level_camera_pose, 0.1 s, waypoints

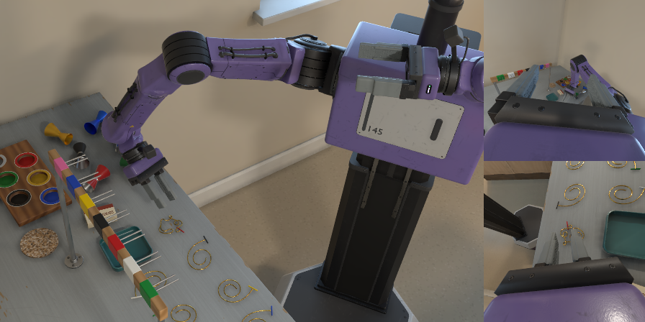R -113 1168 1072, 55 70 -45, -64 1 -77, 27. L 254 625 907, -98 7 18, 18 1 98, 94. Camera 1236, 5 69 72, 100 -7 0
R472792518555570455436501423027 L564656477402507518518501598094

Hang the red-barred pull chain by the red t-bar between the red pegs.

R472793518555571455436500423027
